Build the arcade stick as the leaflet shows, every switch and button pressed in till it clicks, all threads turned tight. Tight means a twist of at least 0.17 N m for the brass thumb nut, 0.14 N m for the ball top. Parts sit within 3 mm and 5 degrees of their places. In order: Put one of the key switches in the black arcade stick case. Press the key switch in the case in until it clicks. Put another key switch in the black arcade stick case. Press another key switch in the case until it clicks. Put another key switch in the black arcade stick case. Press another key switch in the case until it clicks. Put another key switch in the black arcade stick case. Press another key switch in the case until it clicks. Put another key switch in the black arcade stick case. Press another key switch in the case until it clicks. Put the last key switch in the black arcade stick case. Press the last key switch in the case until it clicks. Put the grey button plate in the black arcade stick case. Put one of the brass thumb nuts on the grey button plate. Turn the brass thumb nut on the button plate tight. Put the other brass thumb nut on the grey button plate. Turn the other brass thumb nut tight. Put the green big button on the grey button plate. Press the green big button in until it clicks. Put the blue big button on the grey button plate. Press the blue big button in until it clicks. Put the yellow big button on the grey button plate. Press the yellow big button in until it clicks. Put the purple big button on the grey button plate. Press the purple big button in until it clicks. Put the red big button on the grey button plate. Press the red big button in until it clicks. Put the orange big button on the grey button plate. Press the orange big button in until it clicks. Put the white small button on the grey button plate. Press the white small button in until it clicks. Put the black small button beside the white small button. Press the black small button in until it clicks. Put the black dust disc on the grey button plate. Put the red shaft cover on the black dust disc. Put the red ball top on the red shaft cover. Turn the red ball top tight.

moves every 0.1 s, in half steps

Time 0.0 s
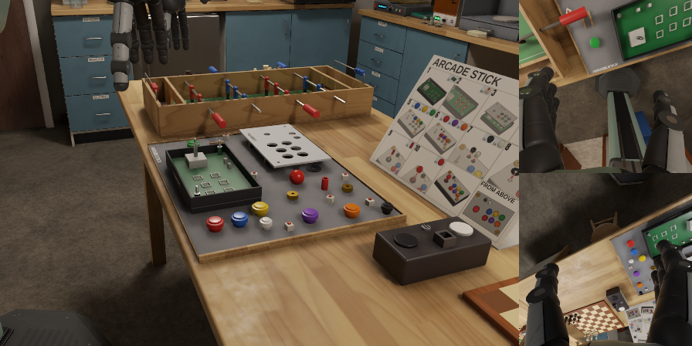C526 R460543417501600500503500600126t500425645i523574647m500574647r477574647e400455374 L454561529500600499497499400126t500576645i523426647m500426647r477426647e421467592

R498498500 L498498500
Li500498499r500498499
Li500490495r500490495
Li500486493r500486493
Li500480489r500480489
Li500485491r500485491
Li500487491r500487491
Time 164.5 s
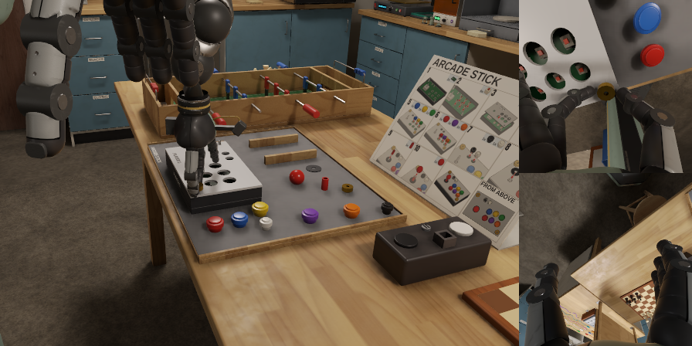C526 R479525326501600499524500597126t500425645i523574647m500574647r477574647e411438297 L474612462500600500493500400028t500524645i523400631m500478647r477398630e475502524

L500498500t500495500m500505500
L500498500500502498500t500494500
Lt500499500i500499499m500505500
L498500500500502500500t500494498m500507498
Lt500483493i500504504m500524489r500504503
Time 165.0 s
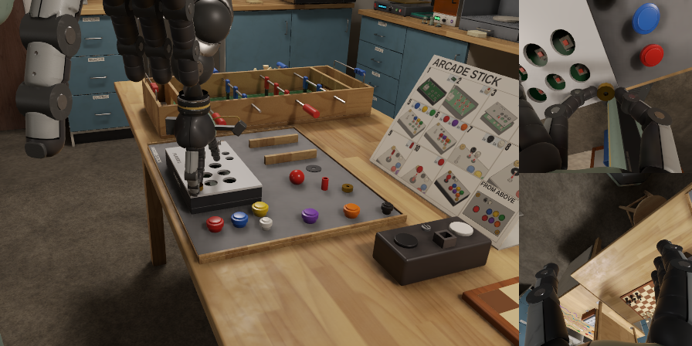C526 R478525326501600499524500597126t500425645i523574647m500574647r477574647e411438297 L474612461501600500492500400021t500521645i523398629m500482647r477397629e475501524

L498500500500502500500t500473487i500506505m500537478r500506505
Lt500470485i500506505m500541474r500506505
L498500502500506500500i500506505r500506505
L498500502500512500500i500506505r500506505
L498500502500516500500i500507505r500507505
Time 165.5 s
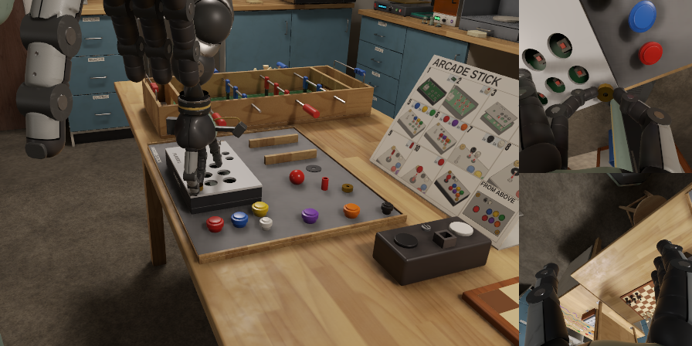C526 R479525326501600500524500597126t500425645i523574647m500574647r477574647e411438297 L475612461501600500485500401017t500519644i523406637m500483646r477406636e475501524

L498500502500518500500r500507504e504494496
L498498502500518500500
L498498502500518500500i500504503r500506504
L498500502500518500500i500505503r500507504
L498500502500518500500
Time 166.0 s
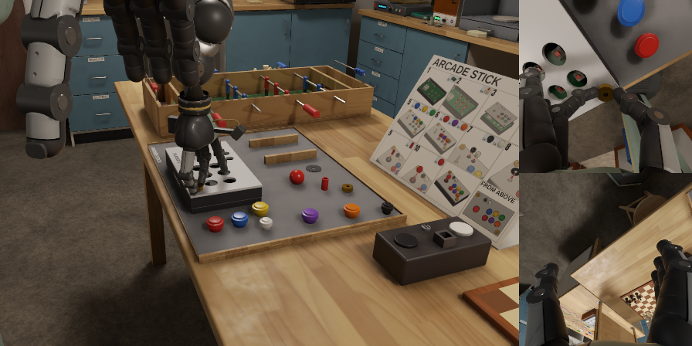C526 R479525326501600500524500597126t500425645i523574647m500574647r477574647e411438297 L475612461500600500468500405016t500518644i523414642m500484645r477416643e476501524

L498498502500518500500i500501500r500503501
L498498502500518500500i500501500m500539476r500503501
L498500500500520500500i500502501r500503501
L498498500500520500500i500504502r500504501
L498498502500516500500
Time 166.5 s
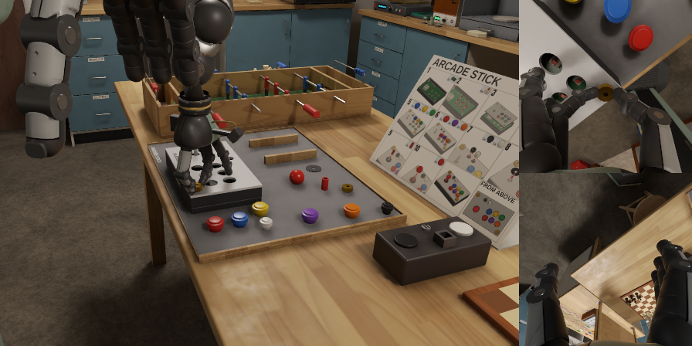C526 R479525326501600499524500597126t500425645i523574647m500574647r477574647e411438297 L475612461500600500453500412016t500518644i523418643m500484645r477422645e476500524

L498500502500510500500
L498498502500508500500i500503501
L498498502500508498500
L498498500500500500500
Li500502501
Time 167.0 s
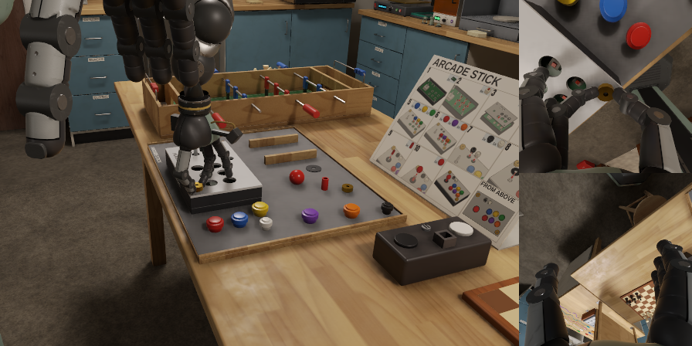C526 R478525326501600499524500597126t500425645i523574647m500574647r477574647e411438297 L475612461500600500450500413016t500518644i523421645m500484645r477423645e476500523

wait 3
Lt500476488m500535480
Lt500489496m500516494
L498496500t500501500m500501500
Lm500499500
Lt500501500
Lm500500499
L498496500t500502500i500495498m500498500r500495498
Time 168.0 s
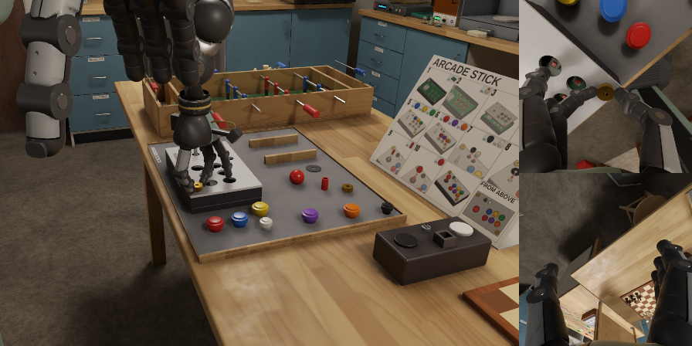C526 R479525326501600499524500597126t500425645i523574647m500574647r477574647e411438297 L475612461500600500450500414021t500521645i523423645m500481646r477423645e476500523

L500492502t500506500i500490495m500495500r500490496
L502476502t500506500i500486492m500494500r500487493
L508460502500496500500t500504500i500486492r500486492
L522460507500478500500i500487491m500498500r500487491
L539472510500458500500i500489492r500489492
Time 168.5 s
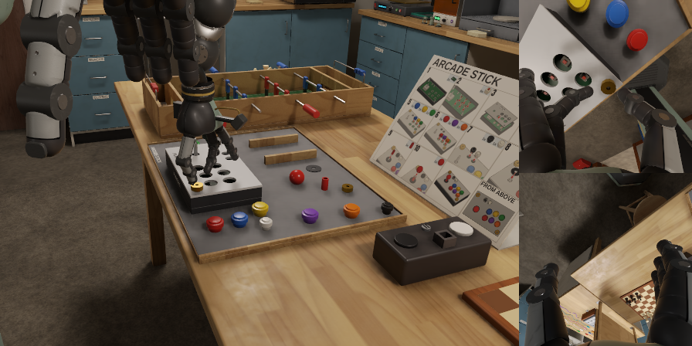C526 R478525326501600499524500597126t500425645i523574647m500574647r477574647e411438297 L477605462500600500456500410032t500526645i523406636m500476646r477406636e475496526

L561488518500438500500i500492494r500492494
L579496523500424500500r500495496
L587498525500420500500i500498498
L589498526500418498500i500498498e504492496
L589498526500418498500r500498498
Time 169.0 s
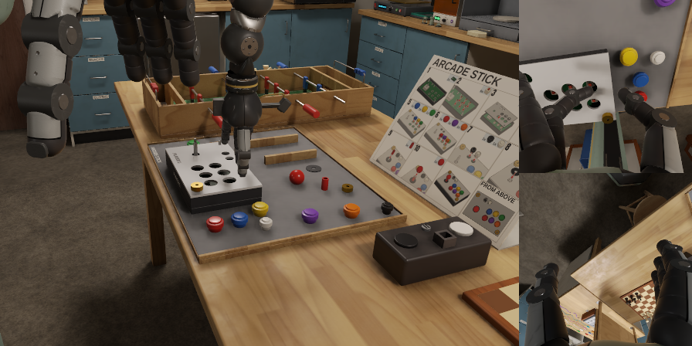C526 R479525327501600499524500597126t500425645i523574647m500574647r477574647e411438297 L498604469500600500524500403032t500526645i523400631m500476646r477400631e474495528

L585498523500420498500i500497497
L583498523500420500500
L587498523500418500500
L587498525500418498500
L587498525500418498500
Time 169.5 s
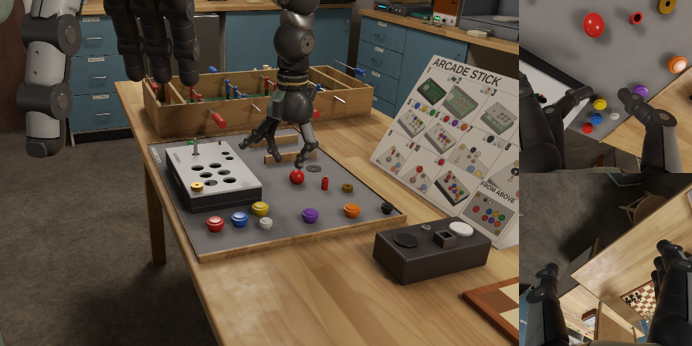C526 R479525326501600499524500597126t500425645i523574647m500574647r477574647e411438297 L522604476500600500585499447032t500526645i523400631m500476646r477400631e477497523

L587496523500420500500r500497497
L587498523502418500500
L585498523502420498500
L583498523500420498500
L567506520500432500500
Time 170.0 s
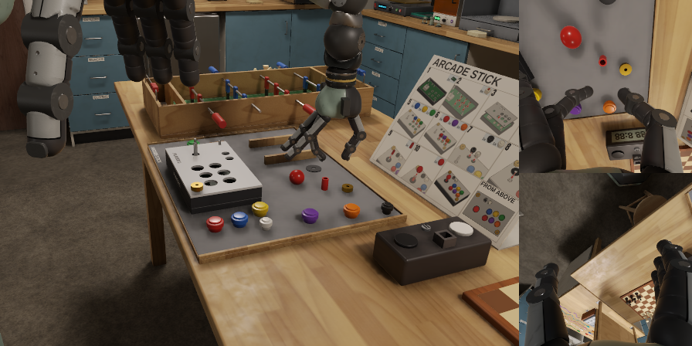C526 R479525326501600499524500597126t500425645i523574647m500574647r477574647e411438297 L545604483500600500598500521032t500526645i523400631m500476646r477400631e484501510

L545516515502452500500
L526528508502474498500
L510534503
L500522502
hold
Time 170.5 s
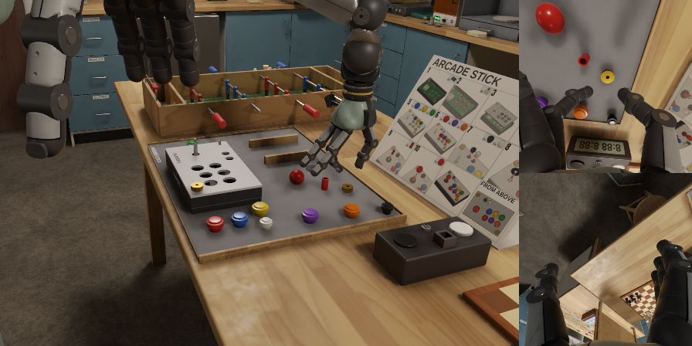C526 R479525326501600499524500597126t500425645i523574647m500574647r477574647e410438297 L552611485499600501590500543032t500526645i523400631m500476646r477400631e487507499

L498498502
hold
hold
L496514500
L496532502
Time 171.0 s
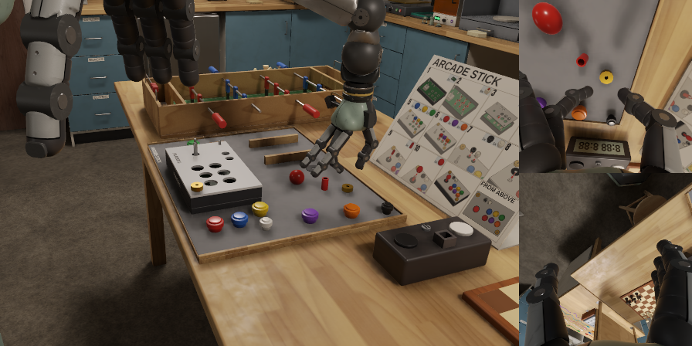C526 R478525326501600499524500597126t500425645i523574647m500574647r477574647e410438297 L552612485500600501590500543032t500526645i523400631m500476646r477400631e487508498

L496542502
L498542500
L496534500
L496524500
L496512500
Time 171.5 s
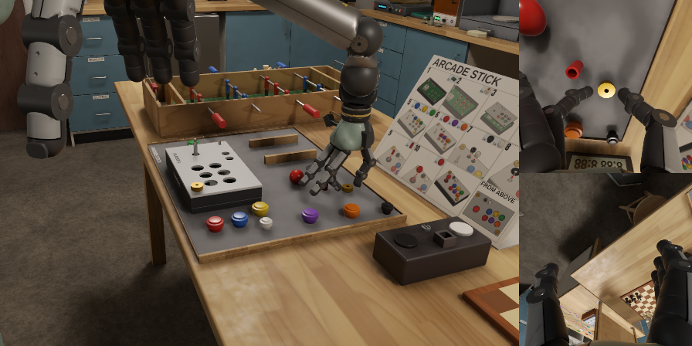C526 R479525326501600499524500597126t500425645i523574647m500574647r477574647e411438297 L552623485500600501590500543032t500526645i523400631m500476646r477400631e487515490

hold
hold
hold
hold
L494496502
hold
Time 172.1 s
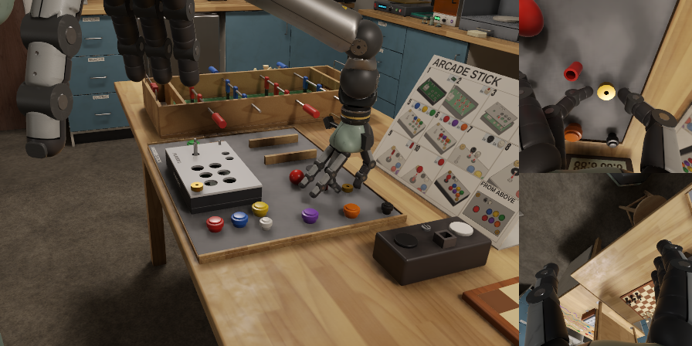C526 R479525326501600499524500597126t500425645i523574647m500574647r477574647e410438297 L552623485500600501590500543032t500526645i523400631m500476646r477400631e487515490

hold
L494496500
hold
hold
L494500500t500499500i500498498r500498498
Lt500495500m500504500
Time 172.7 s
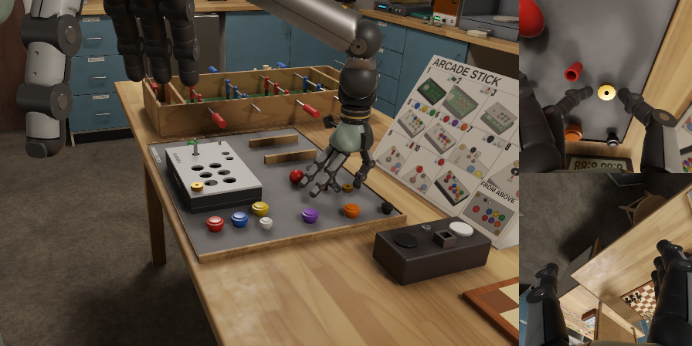C526 R479525326501600499524500597126t500425645i523574647m500574647r477574647e410438297 L552624485500600501590500543032t500526645i523400631m500476646r477400631e487515490

L494500500
Lr500497497
Lt500495500i500497497m500504500
L494494500t500501500
L494478502m500504500
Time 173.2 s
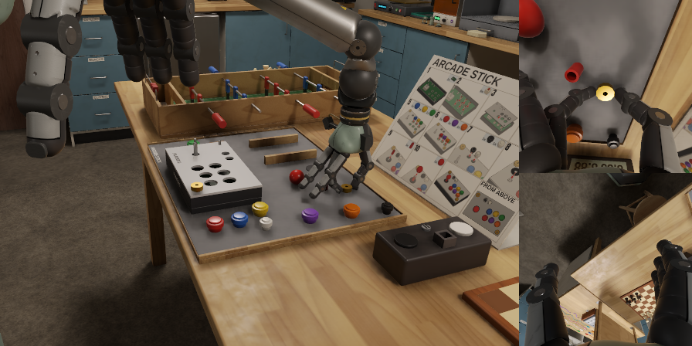C526 R479525326501600499524500597126t500425645i523574647m500574647r477574647e410438297 L552624485500600501590500543023t500521645i523401632m500480646r477401632e487515491

L494458502t500498499m500503499r500497497
L488434505t500492498i500499499m500507498r500499499
L479418511500496500500t500487496i500502502m500512495r500502502e496446564
L463420520500486500500i500505504m500513495r500505504
L446436527500470502500i500506504m500515495r500506504
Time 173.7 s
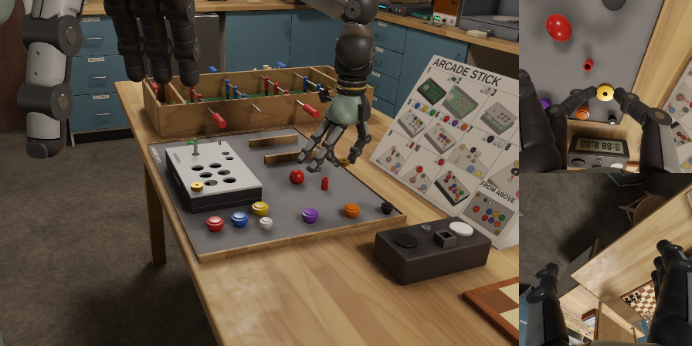C526 R479525326501600500524500597126t500425645i523574647m500574647r477574647e410438297 L548607487501600501588499547020t500519644i523404635m500482646r477404635e484503508

L442458528498446502500i500506504r500506504
L442478528498424500500i500506504r500506504
L430492534500414502500i500507504r500507504
L417496541500410502500i500507504m500515494r500507504
L413498543500412500500
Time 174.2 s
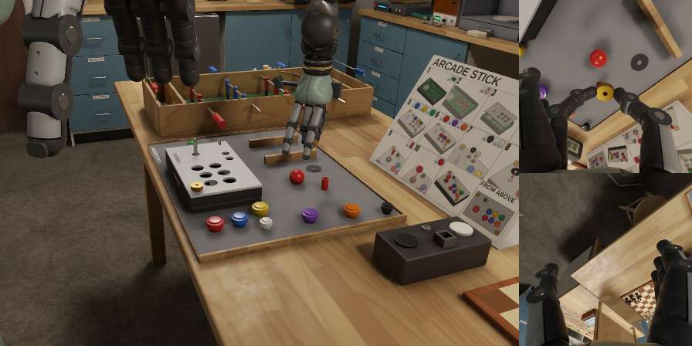C526 R479525326501600500524500597126t500425645i523574647m500574647r477574647e411438297 L531601497500600502539498592019t500519644i523414641m500482646r477414641e471502529

L409498544500412500500i500506503r500505503
L409498544498412500500e436488562
L409498546498412500500e434480558
L409498544498412502500i500504501
L409498544498414502500
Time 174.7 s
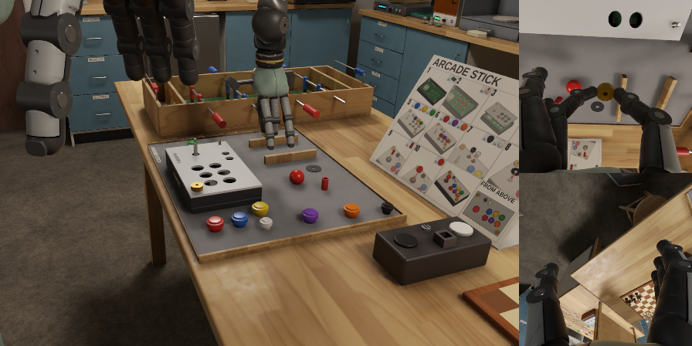C526 R478525327501600499524500597126t500425645i523574647m500574647r477574647e411438297 L507600509501600502459499591019t500519644i523420644m500482646r477419644e452499547

L409498544500412500500
L411498545500412500500
L415498541498418502500
L426500535498426502500
L450510523500450500500
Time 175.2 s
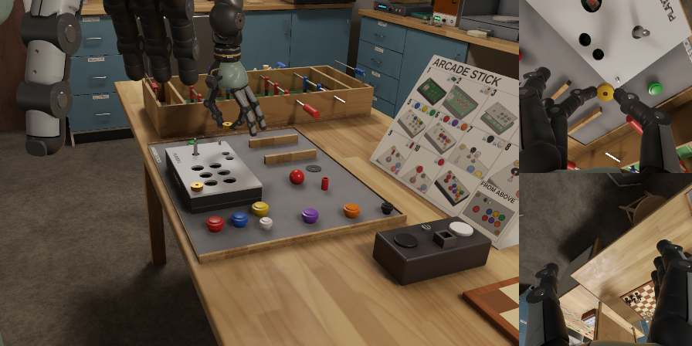C526 R478525327501600499524500597126t500425645i523574647m500574647r477574647e411438297 L486600520500600501409499542019t500519644i523423645m500482646r477419644e433492557

L471520512500476500500
L490514503
hold
L498498498500500500500
hold
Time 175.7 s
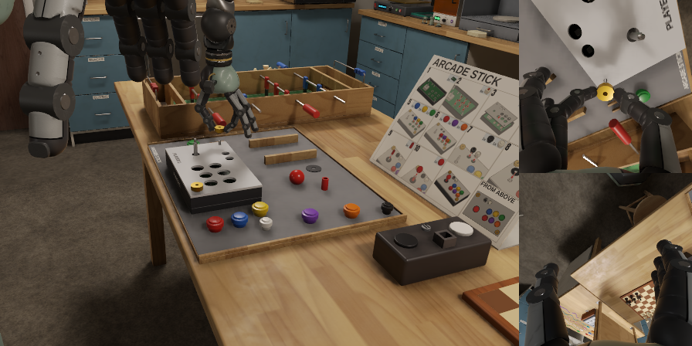C526 R479525327501600499524500597126t500425645i523574647m500574647r477574647e411438297 L481603523500600501403500526019t500519644i523423645m500482646r477419644e431491557

L496500500
L496510500
L496522500
L498522500
L500516502
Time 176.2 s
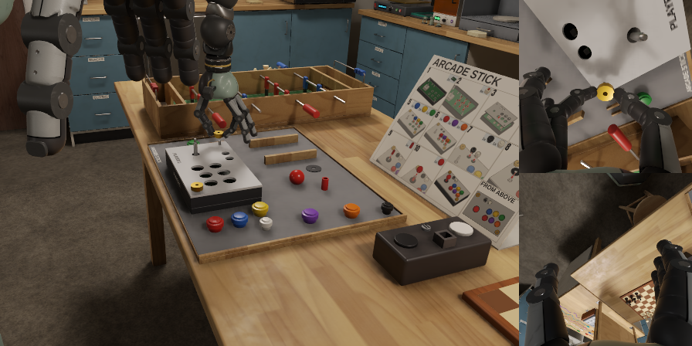C526 R479525327501600499524500597126t500425645i523574647m500574647r477574647e411438297 L481607523500600501403499526019t500519644i523423645m500482646r477419644e432492557

L500510504
L498508504
L498506500
L498506498
L498504498
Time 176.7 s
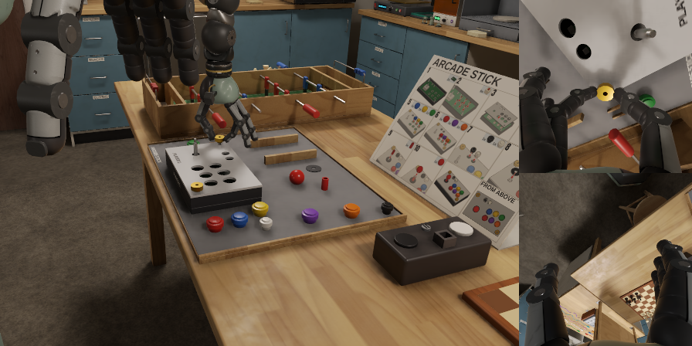C526 R478525327501600499524500597126t500425645i523574647m500574647r477574647e411438297 L481610524500600501403500526019t500519644i523423645m500482646r477419644e433493556

L496502500
L498500500
hold
hold
hold
L496498498500540500500t500487495m500519492
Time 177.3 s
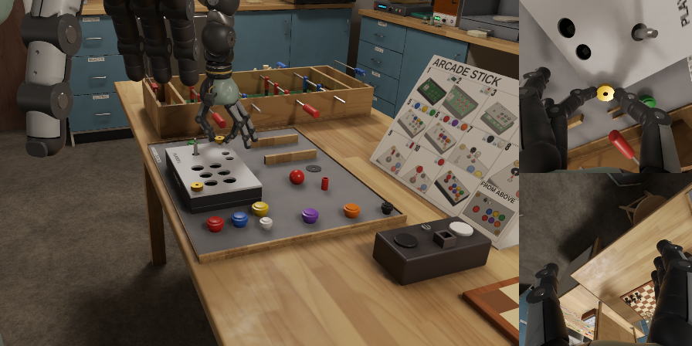C526 R479525327501600499524500597126t500425645i523574647m500574647r477574647e411438297 L481611524500600501403500526019t500519644i523423645m500482646r477419644e433493556

L496496498502580500500t500486495m500520491
L498496500502594500500t500486495
L498496500500594500500m500520491
L498496500500598500500
L498496498500596500500
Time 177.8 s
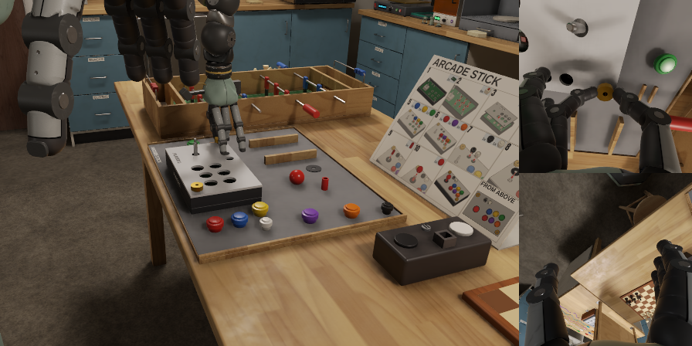C526 R479525327501600499524500597126t500425645i523574647m500574647r477574647e411438297 L481610523500600502463498593018t500518644i523423645m500483645r477419644e433493556

L498498498500596500500
L498498498500590500500
L498496498500556498500
L498496498500520498500
hold
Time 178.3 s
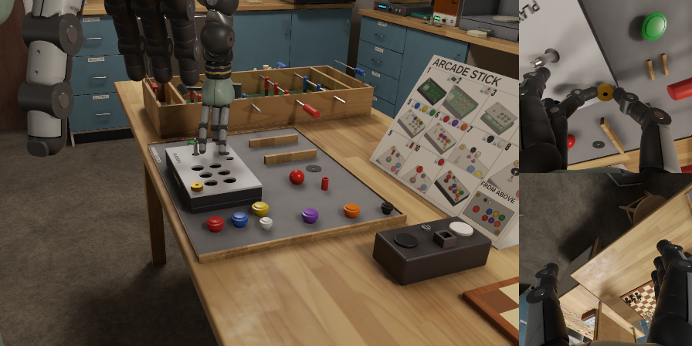C526 R479525327501600499524500597126t500425645i523574647m500574647r477574647e411438297 L481611524501600502514498599018t500519644i523423645m500483645r477419644e433493556

hold
L498496498500498500500t500490496m500515494
L498496496500496500500t500497499m500505498
L498496496500486500500t500501500m500499500
L498498498500472500500
L498498498500442500500m500499500
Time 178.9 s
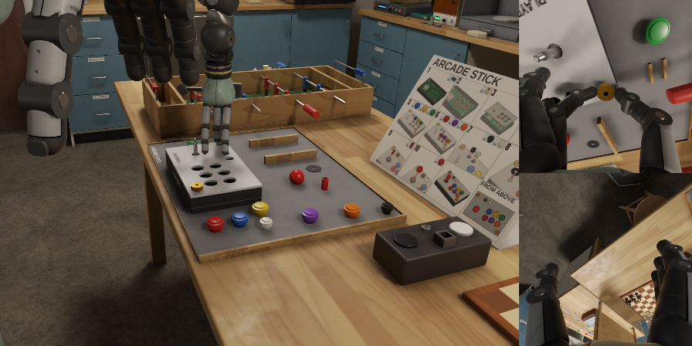C526 R479525327501600499524500597126t500425645i523574647m500574647r477574647e411438297 L481610523501600502503498600022t500521645i523423645m500481646r477419644e433493556

L498498498500412500500t500500499
L496498498500398500500t500502500i500497499m500498500r500497499
L498498498500398500500m500499500
L498498500500396500500t500502500
L498498500500396500500
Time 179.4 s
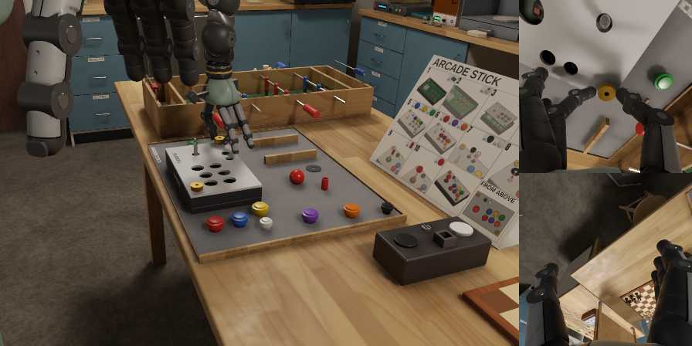C526 R479525327501600499524500597126t500425645i523574647m500574647r477574647e411438297 L481610523500600502423499564025t500523645i523420644m500480646r477416643e433494556

L498498502500398500500
L498498502500396500500i500489494m500499500r500493495
L498498500500396500500i500484491m500498501r500492495
L498498500500398500500i500484490r500486490
L498498500500396498500i500488491
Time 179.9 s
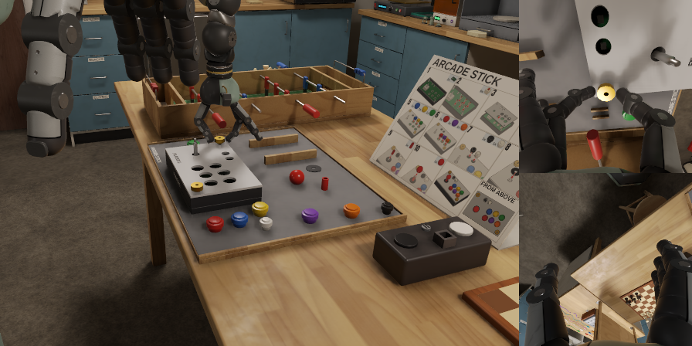C526 R479525327501600499524500597126t500425645i523574647m500574647r477574647e411438297 L481610524500600502404500473027t500524645i523406636m500479646r477410639e433494556

L498498500500402498500i500492494r500492494
L498496500500440500500r500496496
L498498500500480500500i500497498r500496496
Li500499499
L496498498r500494495
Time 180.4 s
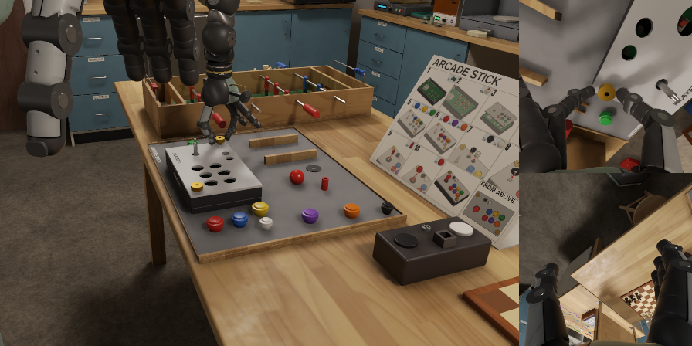C526 R479525327501600499524500597126t500425645i523574647m500574647r477574647e411438297 L481610524500600502427501432028t500524645i523398630m500478647r477403634e433493556

Lt500499500m500502500
L498498500500504500500t500496500m500505500
L498498500500512500500
L498498498500530500500t500496500m500505500
L498498498500550500500t500501500m500505500
